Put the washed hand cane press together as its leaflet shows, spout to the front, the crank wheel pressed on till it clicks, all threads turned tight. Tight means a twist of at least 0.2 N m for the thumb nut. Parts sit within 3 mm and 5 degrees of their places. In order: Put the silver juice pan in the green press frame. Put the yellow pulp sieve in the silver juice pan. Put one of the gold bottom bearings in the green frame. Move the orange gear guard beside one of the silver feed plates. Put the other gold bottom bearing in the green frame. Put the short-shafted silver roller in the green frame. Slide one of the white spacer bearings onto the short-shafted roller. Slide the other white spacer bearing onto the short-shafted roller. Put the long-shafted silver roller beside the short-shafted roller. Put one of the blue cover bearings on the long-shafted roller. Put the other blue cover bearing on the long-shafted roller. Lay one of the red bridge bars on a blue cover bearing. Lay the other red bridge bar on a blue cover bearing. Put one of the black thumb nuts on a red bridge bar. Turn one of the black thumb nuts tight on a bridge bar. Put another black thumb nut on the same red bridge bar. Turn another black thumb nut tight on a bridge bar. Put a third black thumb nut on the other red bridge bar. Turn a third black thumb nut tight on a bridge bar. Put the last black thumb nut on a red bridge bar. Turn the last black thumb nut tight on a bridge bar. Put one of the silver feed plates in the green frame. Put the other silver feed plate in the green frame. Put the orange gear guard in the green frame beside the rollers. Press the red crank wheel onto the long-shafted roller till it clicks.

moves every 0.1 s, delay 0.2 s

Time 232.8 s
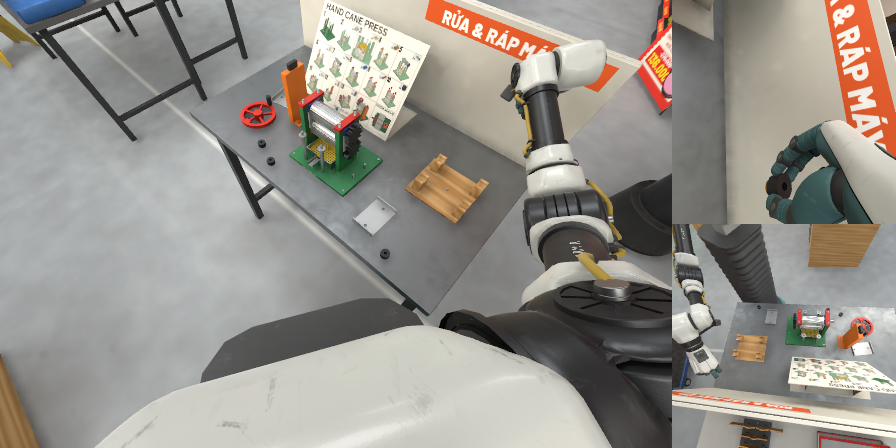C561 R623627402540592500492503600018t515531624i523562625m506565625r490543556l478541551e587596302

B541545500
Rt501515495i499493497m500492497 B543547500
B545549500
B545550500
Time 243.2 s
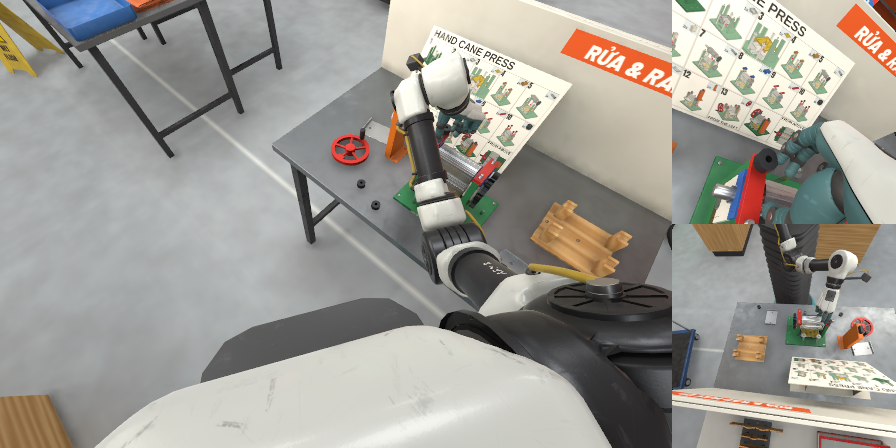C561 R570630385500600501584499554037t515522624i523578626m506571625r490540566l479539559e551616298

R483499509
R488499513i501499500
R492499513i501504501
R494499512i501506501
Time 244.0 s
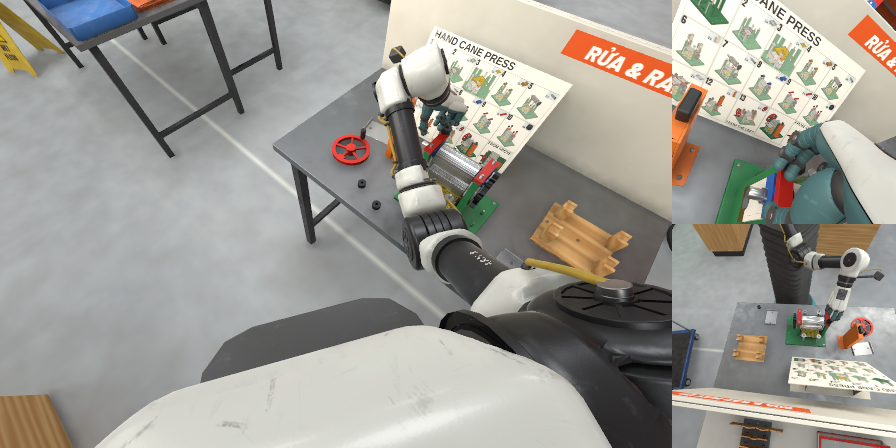C561 R562630393500600500584500554031t515522624i523570625m506566624r490540566l479539559e544612304

R514500502
R515500495m500510503
R514499488m499509503
R511500484
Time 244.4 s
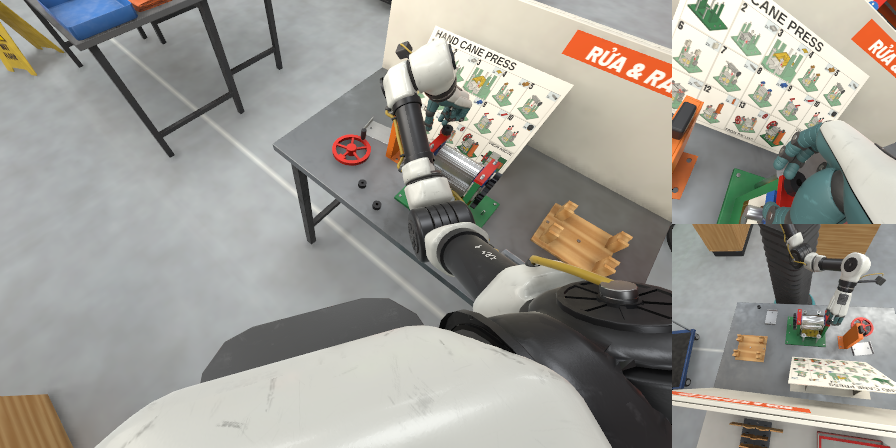C561 R567630395500600501584500554033t515522624i524571625m508570625r490540566l479539559e546610306

R508498484m499499500
R505498485m500495499
R501499485m500494499
R497499485i499494499
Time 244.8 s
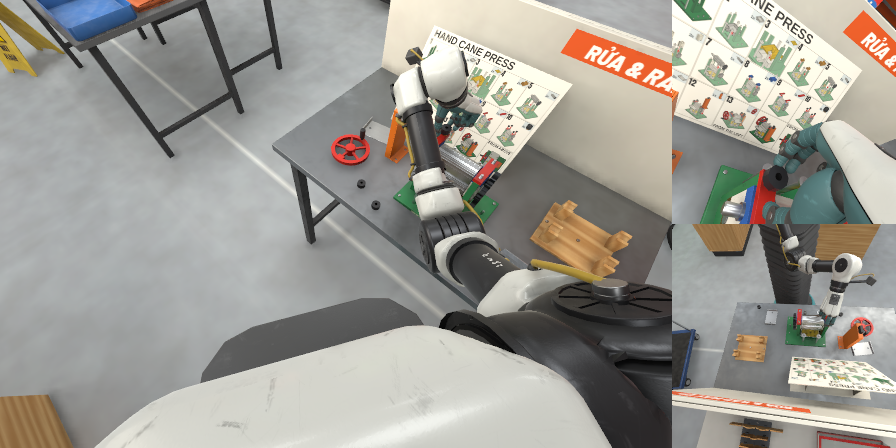C561 R571630390500600501584500554038t515522624i525575626m506577627r490540566l479539559e550613302

R492499486i499492499m500498499
R486499489i499490499
R482499496i499488498
R481499503i500487499
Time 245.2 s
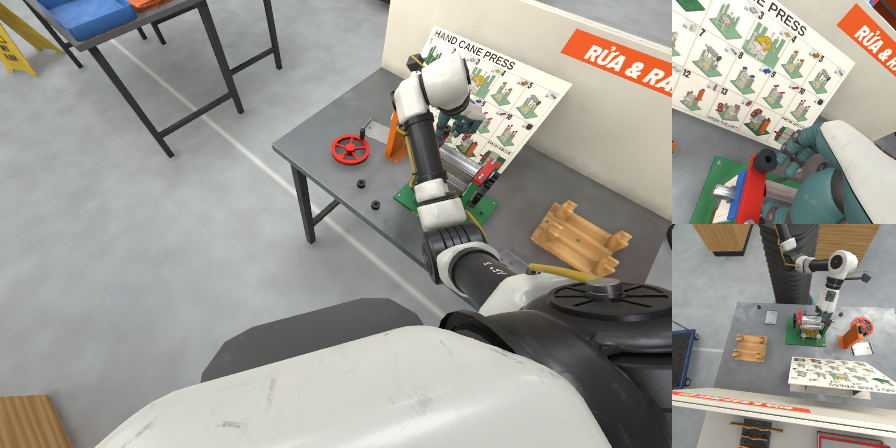C561 R570630385500600501584499554037t515522624i524578626m506571626r490540566l479539559e551616298

R483498510i501491499
R489499512i501500500
R492499512i501505500
R493499512i501506501
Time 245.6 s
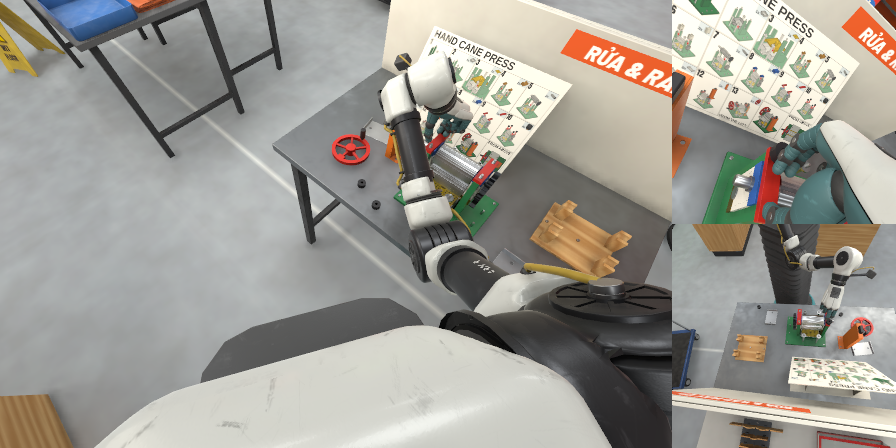C561 R564630387500600501584500554030t515522624i523565625m506571625r490540566l479539559e547616300

R497500513
R501500513m501504502
R507500511m501506502
R511500508m501507503
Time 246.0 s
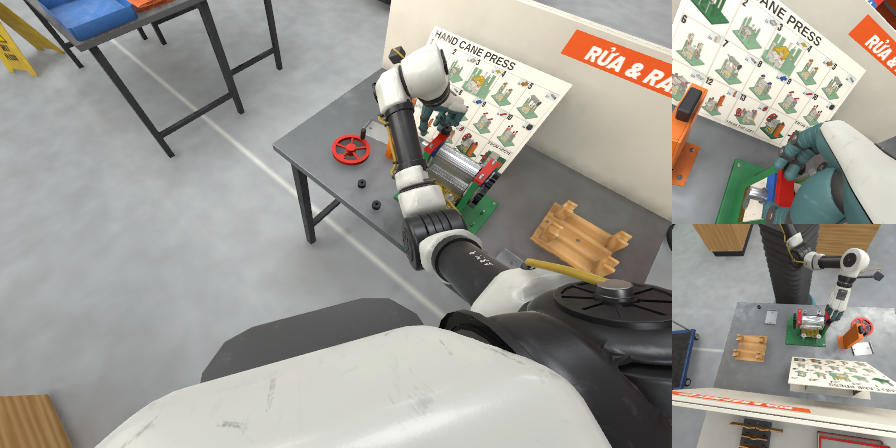C561 R562630393500600500584500554031t515522624i524571625m506567624r490540566l479539559e543612304

R514500502m500508503
R515500495m500509503
R514500489m499509502
R511500485
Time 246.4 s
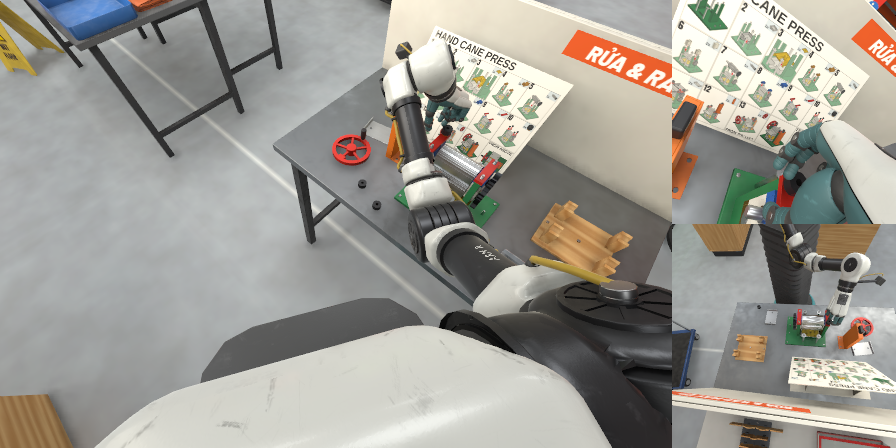C561 R566630395500600501584500555032t515522624i524571626m507569625r490540566l479539559e546610306

R505498489m498499500
Rm500496499
Rm500495498
hold
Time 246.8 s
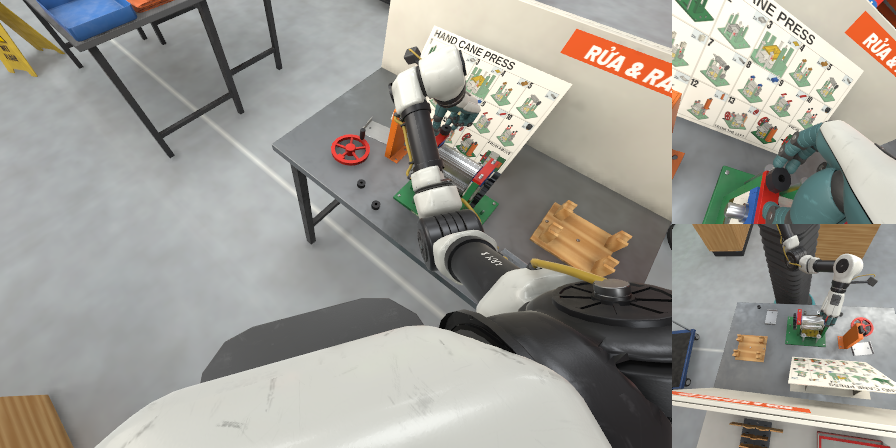C561 R570630392500600501584500554037t515522624i524572626m506576627r490540566l479539559e549612303

R500498497i499497499m500495498
R502498492m500495499
R504498487m500494499
R502498484i498495499
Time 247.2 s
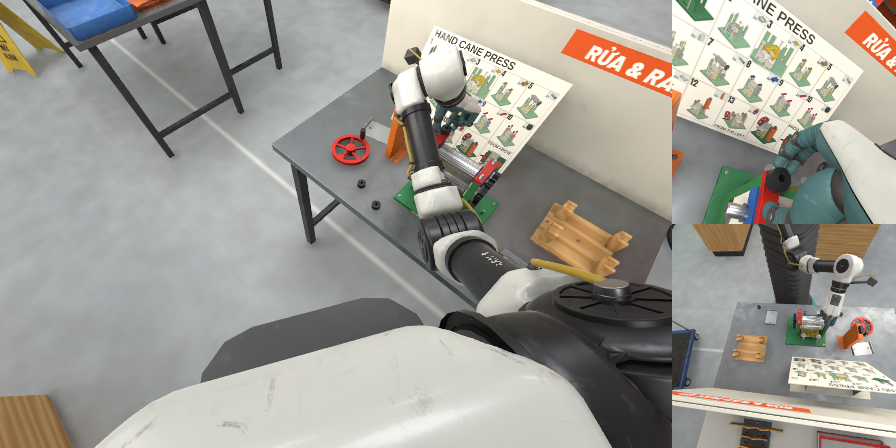C561 R570631391500600501584500554036t515522624i524573626m506574626r490540566l479539559e550612303

R497498483i498493499m500499500
R491499486i498491499m500501500
R486499490i499489498m500502500
R483499497i500489498
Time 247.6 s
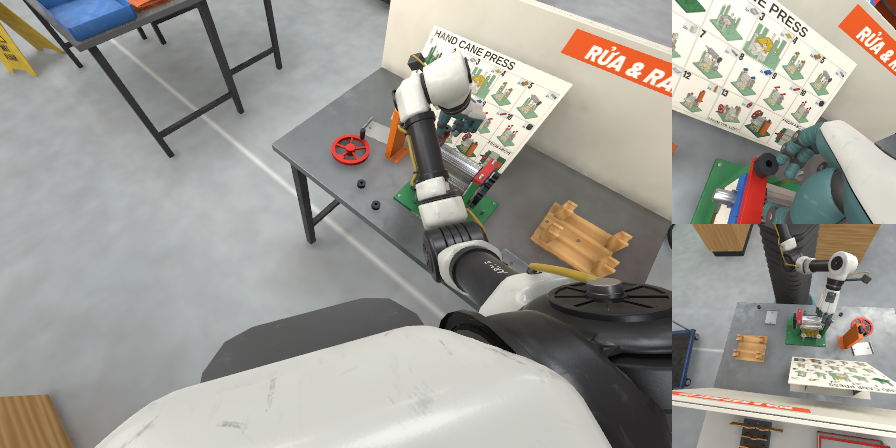C561 R571630386500600501584499554035t515522624i523577626m506569625r490540566l479539559e552615299

R483498503i500490498
R485499509i501496500
R490499511i501503501
R492499512i501506501
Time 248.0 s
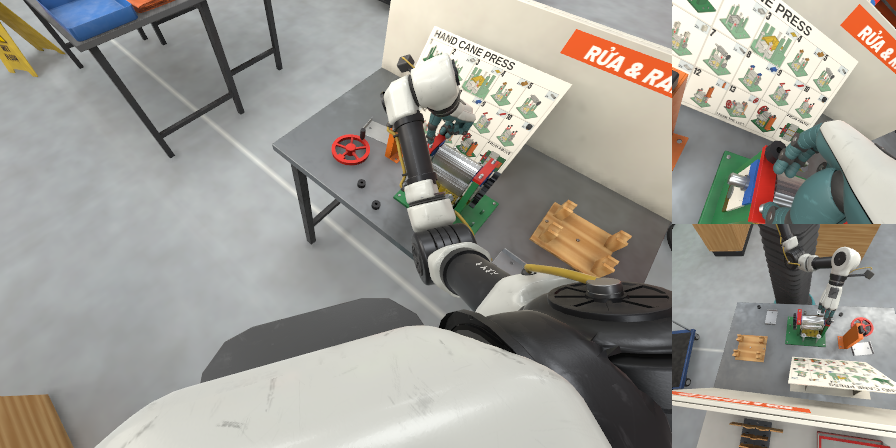C561 R565630386500600501584500554030t515522624i522565624m506571625r490540566l479539559e548616299

R493499512i501506501
R497499513m501504502
R501500513
R506500511m501506502
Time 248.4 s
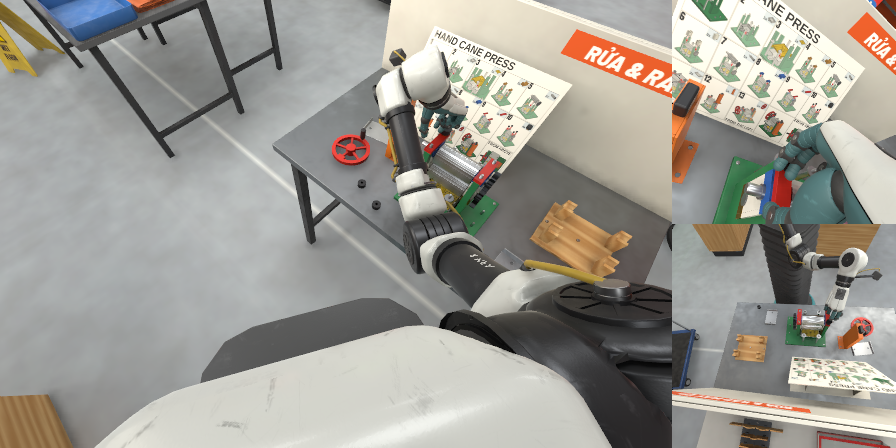C561 R562630391500600500584500554031t515522624i523570625m506567624r490540566l479539559e544613303

R511500507m501507502
R515499501
R515499495m500508502
R514499489m499507502
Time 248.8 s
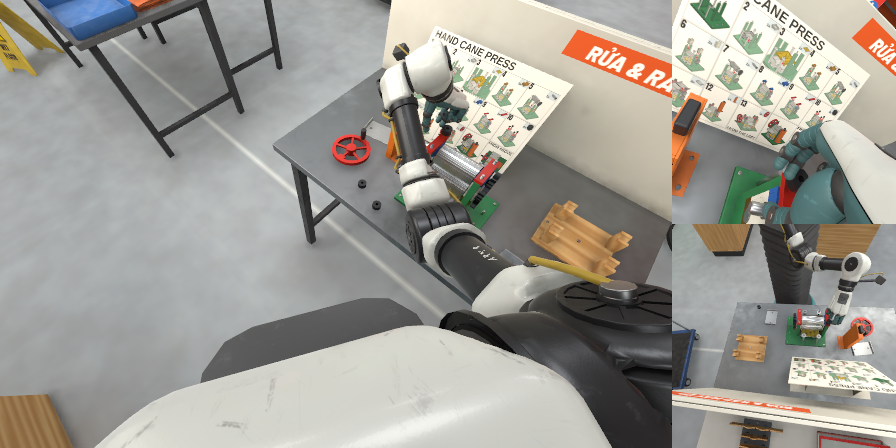C561 R565630395500600501584500554032t515522624i524570625m507568624r490540566l479539559e545610306

R510499486m498502501
R504498490
Rm499496499
Rm500495499
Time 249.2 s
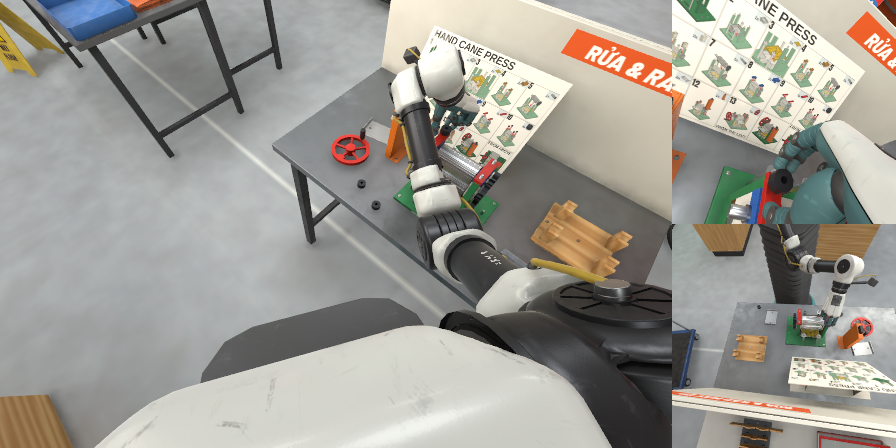C561 R570631392500600501584500554036t515522624i524571625m506576627r490540566l479539559e549612303

hold
R500499498500495500500i499498500m500494498
R503501500500477500500m500494498
R506503502500459500500i499498500m500494498
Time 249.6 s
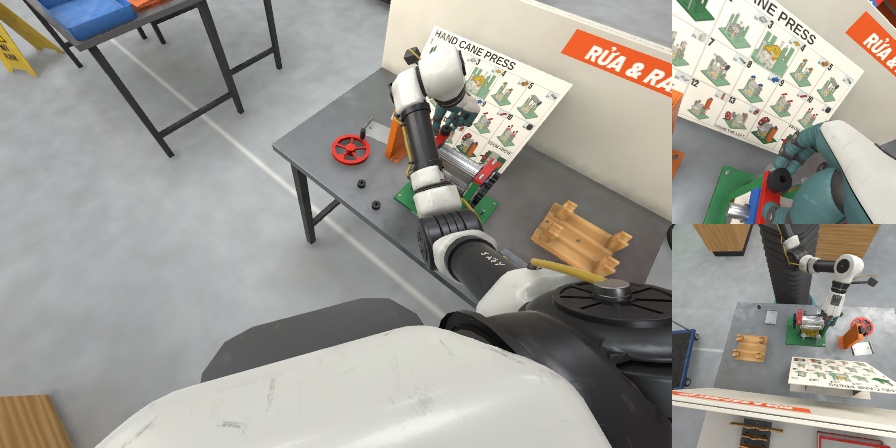C561 R570631392500600501583500555036t515522624i524572625m506575626r490540566l479539559e550612303

R504501501500451500500
R501499500500449500500i500501500m501500500
R500498499501448500500m500502501
R499497499501449501500
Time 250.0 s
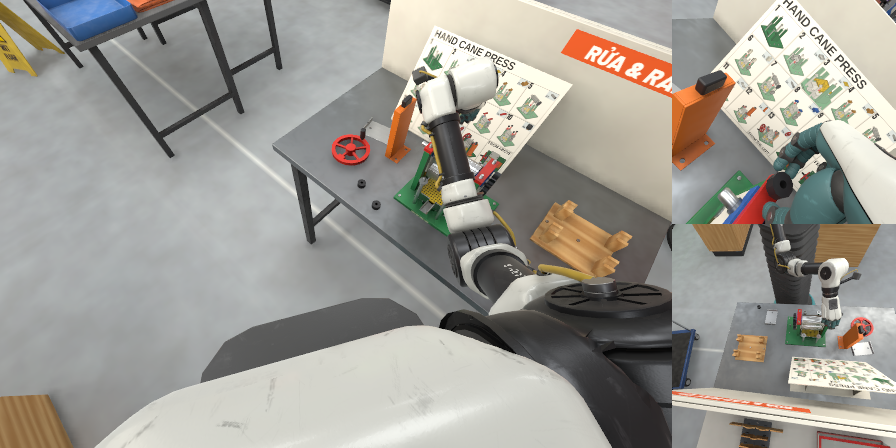C561 R572632393500600500537500593032t515522624i523570625m506568624r490540566l479539559e563615297

R499497499500450501500
R500497499500452501500
R500497500501452501500
R500497500501454501500
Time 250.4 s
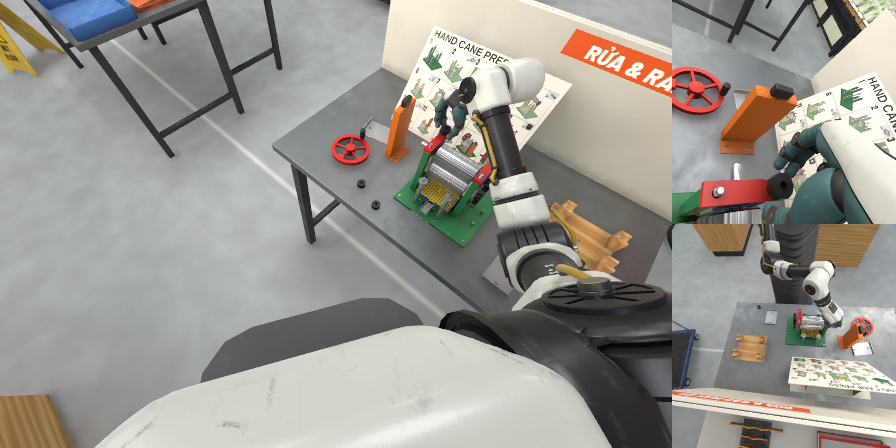C561 R572633393501600499463501593033t515522624i523571625m506570625r490540566l479539559e581608295

R500497500500457500500
R499497500500460500500
R498497499500465501500t500506500i500495500m500495500
R498497498500480501500t500509500
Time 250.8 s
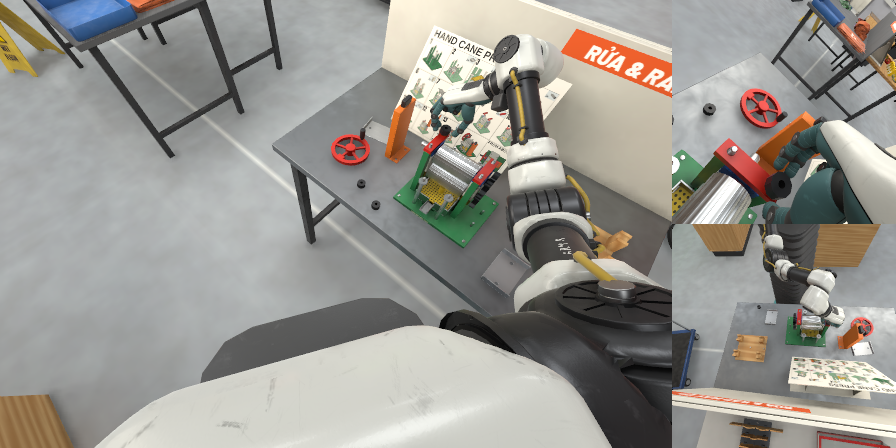C561 R572632393501600500413501549033t515522624i523571625m506570625r490540566l479539559e581598305

R499497498501494500500t500506500i500495500m500495500
Rt500498500i500495500m500495500
Rt500501500i500499500m500499500
Rt501515496i499493498m500494497r500500499l500500499
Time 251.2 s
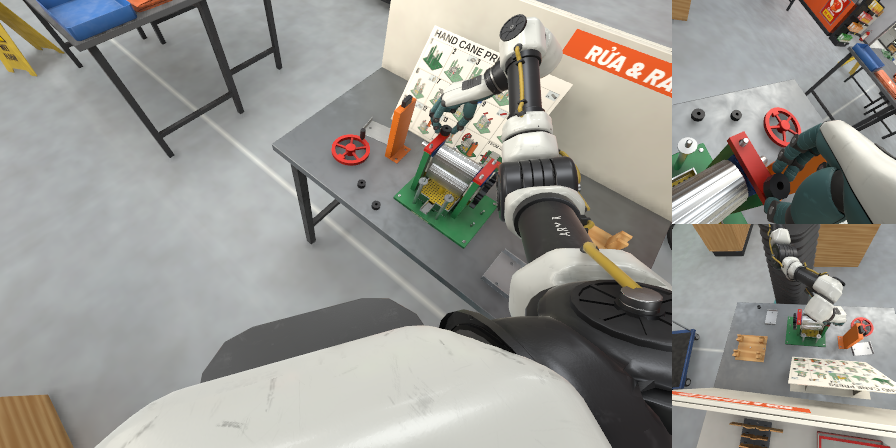C561 R572632393499600500403499526023t515527624i523566625m506565625r490540566l479539559e576590313

Rt503532488i498485495m500486493r500500497l500500497
Rt505543478i497479491m499480489
R499498498500503500500t505540480m499482491r500500497
R499498498500517499500i497479492m499481491r500500497l501501498
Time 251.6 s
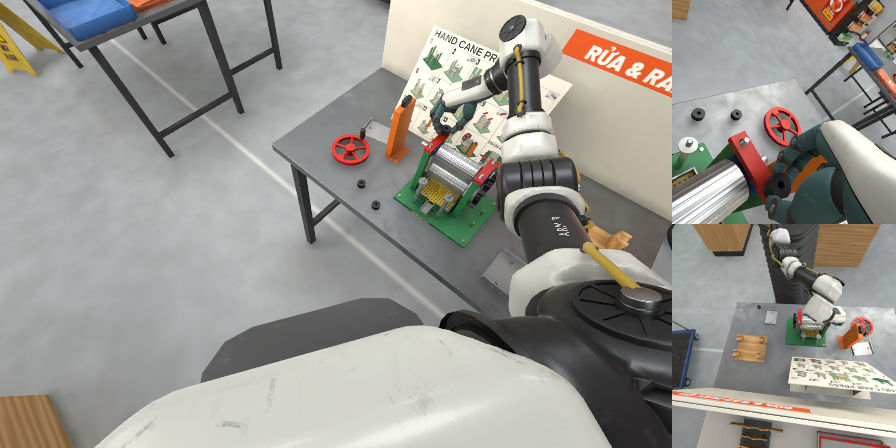C561 R572632393500600500404499526018t516530624i523564625m506563624r490540564l479539558e576590313

R499498499500531499500t504536483i498481493m500483492l501501498
R498498498500538500500t503533485i498482493m500484493r500500497l501501498
R498498498500542501500t503530488i499485495m500487495r500501497l500500498
R498498499500544500500t503525491i499487496m500489496l500500498
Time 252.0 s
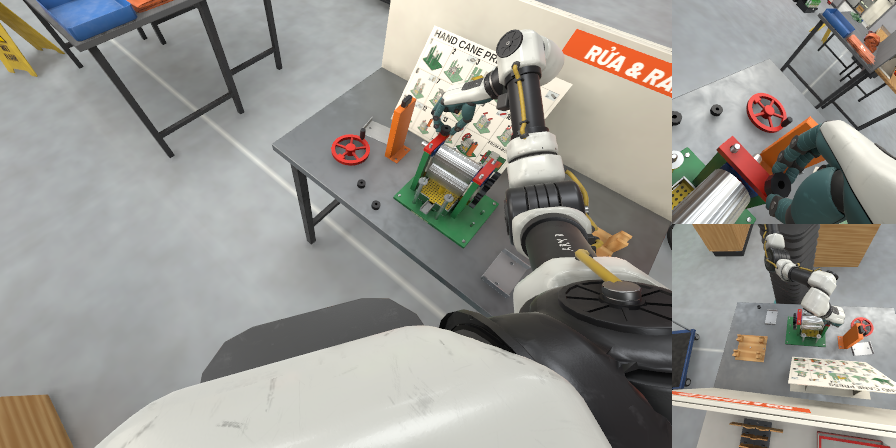C561 R572632393500600500417500555017t515531624i523564625m506562624r490540561l479540555e580596307

R498498499500547500500t503522492i499489496m500490496r500501497l500500498
R497498499500549500500t503519494i498491497m500491496l500501498
R497498499500551500500t503517495i498492498m500492497r500501498
R498498499500554500500t504516495l500501499
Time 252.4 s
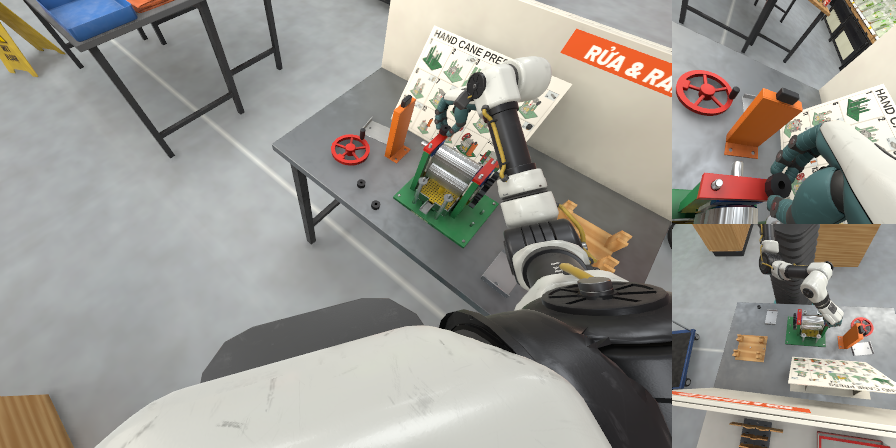C561 R572632393499600500470500596017t514531624i525563625m506563625r490541558l478541553e583606295

R498498499499554499500t505517495r500502499
R498498499499555499500
R497498499499556499500t505519494i498491497m500491496
R497498499499555500500i498490496
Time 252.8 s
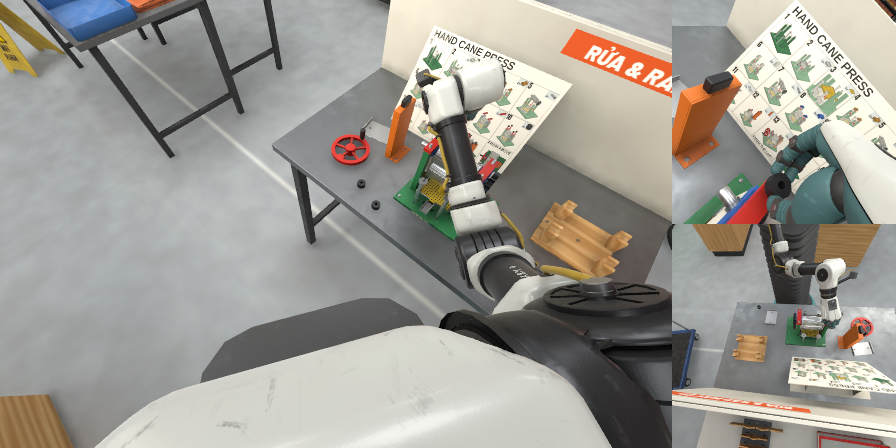C561 R572632393499600500549500587018t514530624i524563625m506563625r490542556l478542551e566615296

R497498500499554500500
R498498500499553500500t505520493m499490496
R497498500499548499500t505523492i498489497m499489496
R497497499499539499500t506525491i498488496m499488495
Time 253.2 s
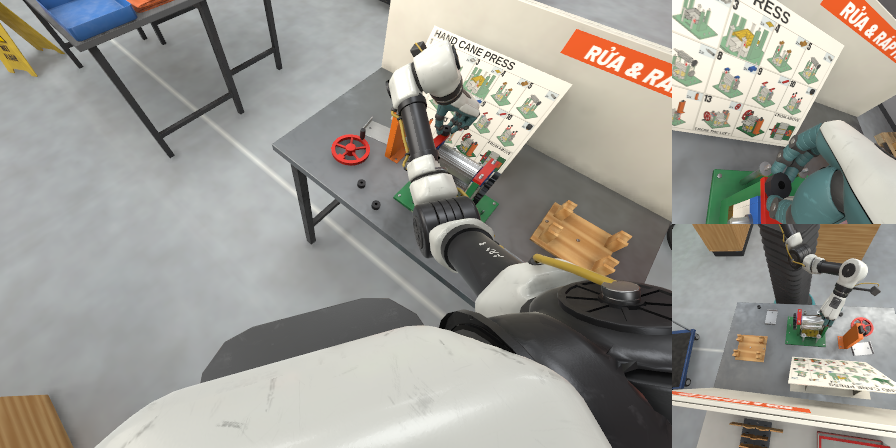C561 R572632393499600501597501524018t514530624i524563625m506563625r490543556l478542551e547609308

R498497500499532500500i498487496m500487495
R498498499500530501500
R498497499500520501500t507523492m500487495
Rt508522492i497488496m499488495
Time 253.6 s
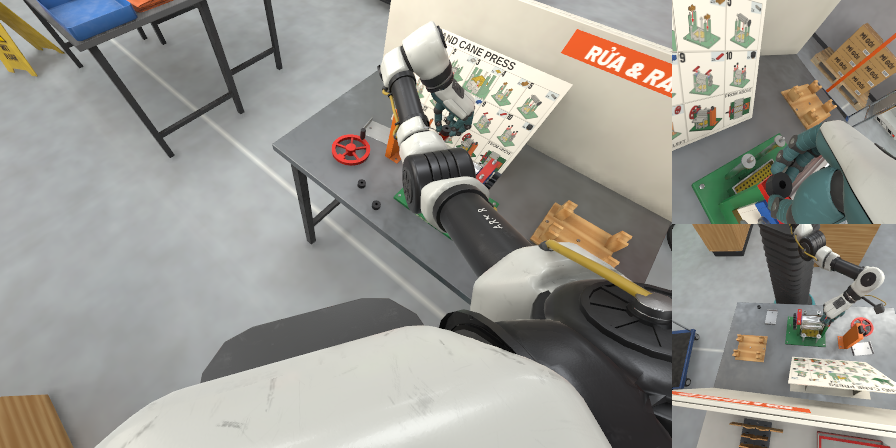C561 R572632393500600500594500467017t513531624i524563625m506564625r490543556l478542551e541593320

Rt509520493i497489496m499488495
Rt510519494i497490497m500489496
Rt508515496i498492498m500491497
Rt503506499i500497499m500497499
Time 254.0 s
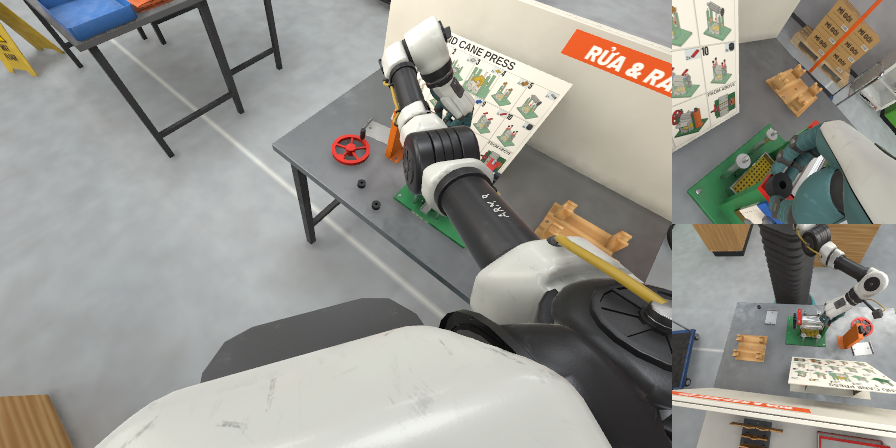C561 R572632394500600501590500456017t512531624i524563625m506564625r490543556l478542551e540585324

Rt499499500i501500500m499501500
Rt500497500i500502500m500503500
R498498498t500495500i500504500m500504500
Rt502493500i499507500m500506500r500499502l500500502
Ri499507499m500506499r500498506l501498505
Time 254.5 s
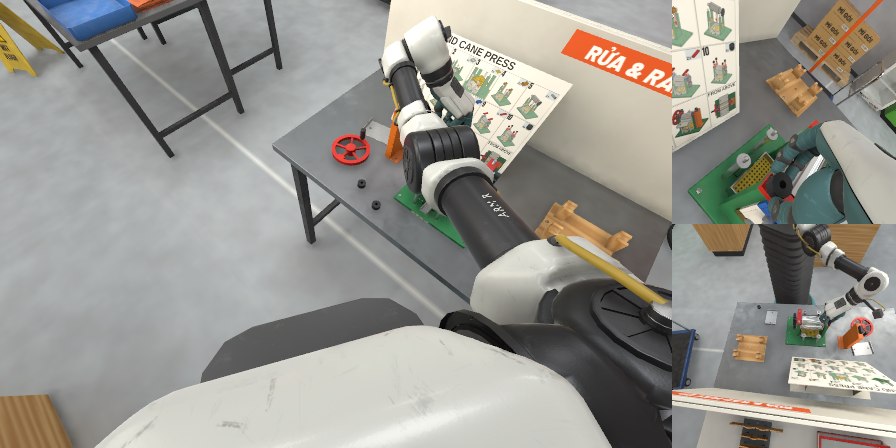C561 R572632394500600501590500456022t512529624i525566626m506567626r490543556l478542551e540585324

Rt502497500i499503500m500503500r500499505l500499503
R499498498500499500500t502499500m501500500r500499503l501498505
R499498498500489500500r500498503l500499504
R499498498500476500500i500499500r500498504
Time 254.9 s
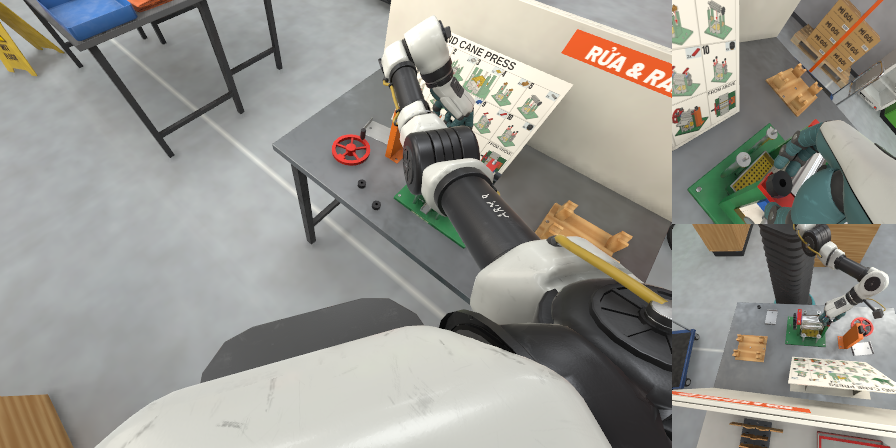C561 R572632393500600500590501457034t514523624i523572625m506572625r490541561l478540555e540585324

R499498497500470499500
R500498498500464499500
R500499498500458500500r500501501l501500501
R500499498500454500500r500501501
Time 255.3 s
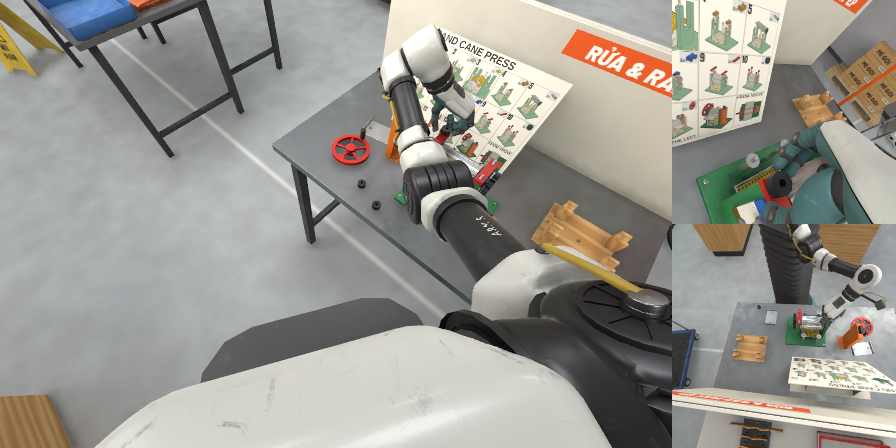C561 R572632393500600500600500492033t515523624i523571625m507571625r490539565l478539559e542597317

R500498498501454500500t500502500i500497500m500496500
R499497498501468500500t500509500i500495500m500495500
Rm500495500
R498498500500498500500t500503500i500495500m500495500
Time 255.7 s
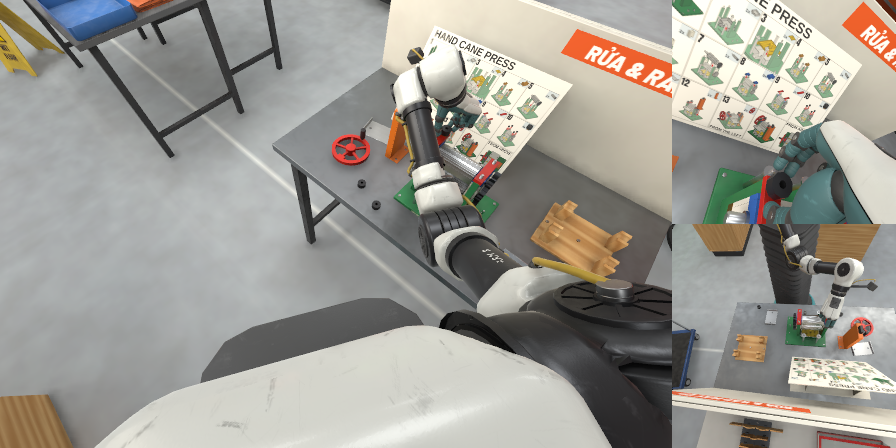C561 R572632393500600500584500555031t515524624i523570625m507570625r490540566l479539560e550611305

Rt500500501i500495500m500495500
Rt501504499i500498499m500497499
Rt503522493i499490497m499489495r500500498l500500498
Rt505536483i498484493m499482491r500500497
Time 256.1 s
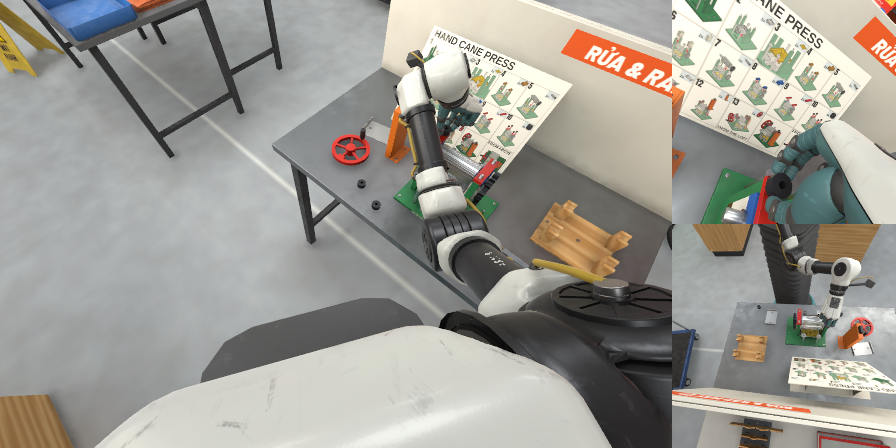C561 R572632393500600500581500559022t515529625i524564626m507566626r490540566l479539560e552612303

R499498498500501500500t504532486i498485495m499484492l501500497
R499498498500512500500t502522492i498490497m499487495r500500497l501500497
R499498499500527500500t502520492i498491497m499488495r500500497
R499498499500534500500t503522492m500487495l500500498
